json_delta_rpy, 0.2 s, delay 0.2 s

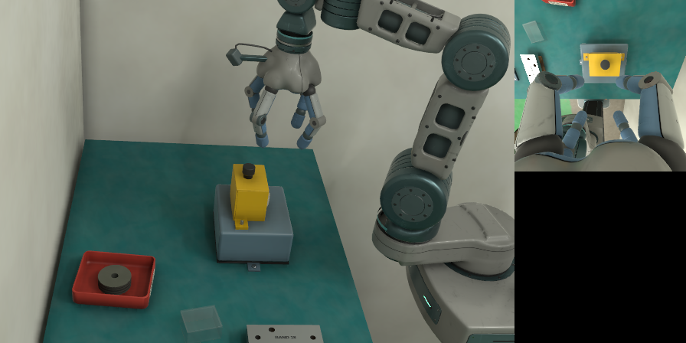R 456 -93 262, 0 0 -100, -71 -70 0, 80, tips 0 -49 157, 49 0 157, 0 49 157, -49 0 157. Base. Camera 681 956 870, -15 -82 -55, -99 11 11

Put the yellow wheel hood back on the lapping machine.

{"done": true}
